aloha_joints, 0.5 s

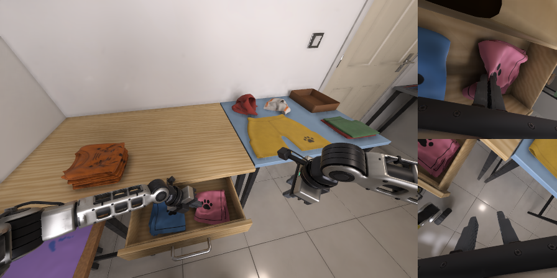R joints 48 72 -66 135 57 -80 3, 350 -258 913, 26 0 -96, 83 -51 22, 36. L joints 37 37 -79 92 66 -37 58, 376 45 727, 12 -59 -80, 16 -78 60, 3. Torso joints 449. Base. Head 0 42. Camera 124 0 1329, 74 0 -67, 0 -100 0
[0.641, 0.653, -1.385, 1.611, 1.151, -0.637, 1.010, 0.03, 0.838, 1.256, -1.149, 2.348, 0.989, -1.388, 0.046, 0.33, 0.449, 0.000, 0.000, 0.000, -0.001, 0.732]

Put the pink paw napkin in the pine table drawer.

[0.644, 0.682, -1.415, 1.599, 1.210, -0.578, 0.949, 0.00, 0.840, 1.256, -1.148, 2.349, 0.991, -1.390, 0.046, 0.33, 0.449, 0.000, 0.000, 0.000, -0.003, 0.732]
